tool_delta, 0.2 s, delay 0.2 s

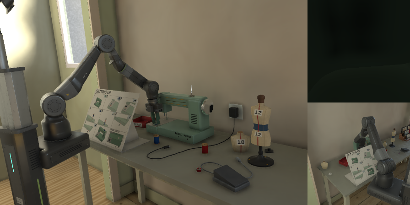R -22 456 1554, 5 100 4, 68 0 -73, 27. Base. Camera 524, -2 21 98, 100 8 0

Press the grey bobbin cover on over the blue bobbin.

R499498480
